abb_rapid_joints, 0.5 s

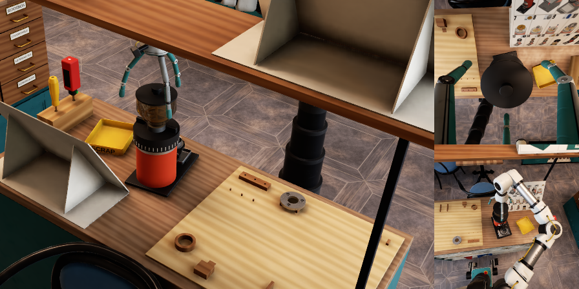R joints 98 52 -80 88 -86 105 -22, 542 -256 1132, 0 0 -100, -52 -85 0, 175, tips 0 -96 200, 83 48 200, -83 48 200. Torso joints 402. Base. Camera 1653 625 1991, -70 -42 -58, -55 83 6
MoveAbsJ [98.2,51.7,-80.5,87.8,-86.2,105.3,-21.7], vmax, fine, tool0;
g_MoveTo 174.9;
Set_thumb [0.0,-96.2,199.6];
Set_index [83.2,48.0,199.6];
Set_middle [-83.2,48.0,199.6];
Set_torso [402.0];
Set_base [0.0,0.0,0.0];

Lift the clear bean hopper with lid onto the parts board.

MoveAbsJ [97.1,52.1,-80.7,88.6,-86.7,104.2,-21.5], vmax, fine, tool0;
g_MoveTo 151.0;
Set_thumb [0.0,-80.6,199.7];
Set_index [69.9,40.3,199.8];
Set_middle [-70.0,40.3,199.8];
Set_base [-0.1,0.1,0.0];
